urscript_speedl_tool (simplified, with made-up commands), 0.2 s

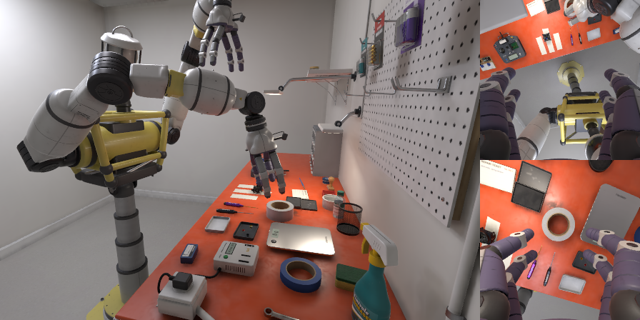R 124 336 951, 24 97 1, 12 -2 -99, 120, tips 29 -73 234, 29 73 235, -29 73 235, -29 -72 234. L -79 -166 1205, 0 100 0, -51 0 -86, 202, tips 29 117 235, 29 -117 234, -29 -117 234, -29 117 234. Camera 1333, 0 24 97, 100 0 0

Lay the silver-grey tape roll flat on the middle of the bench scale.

right: speedl(in_tool([0.079, -0.004, 0.134, 0.01, 0.02, 0.34]), a=5)
right: rq_move(103)
right: set_thumb([0.000, 0.000, 0.000])
right: set_index([0.000, 0.000, 0.000])
right: set_middle([0.000, 0.000, 0.000])
right: set_ring([0.000, 0.000, 0.000])
left: speedl(in_tool([0.000, 0.000, 0.000, 0.00, 0.00, 0.00]), a=5)
left: rq_move(0)
left: set_thumb([0.000, 0.000, 0.000])
left: set_index([0.000, 0.000, 0.000])
left: set_middle([0.000, 0.000, 0.000])
left: set_ring([0.000, 0.000, 0.000])
